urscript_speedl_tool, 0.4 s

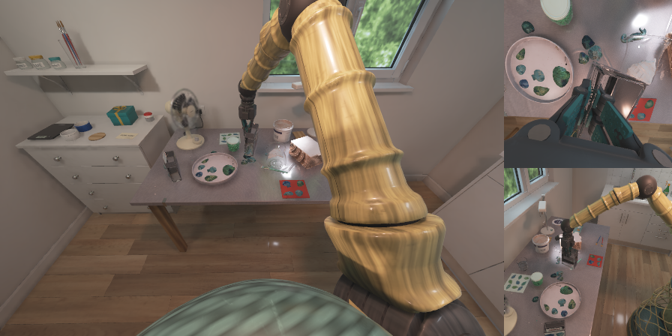R -25 473 825, -2 100 2, 97 2 -24, 4. Base. Head -24 42. Camera 1489, 0 67 74, 100 0 0

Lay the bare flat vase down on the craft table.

speedl(in_tool([-0.115, 0.028, 0.049, 0.09, 0.07, 1.54]), a=5)
rq_move(255)
set_base([0.000, 0.000, 0.000])
set_head([0.00, 0.00])
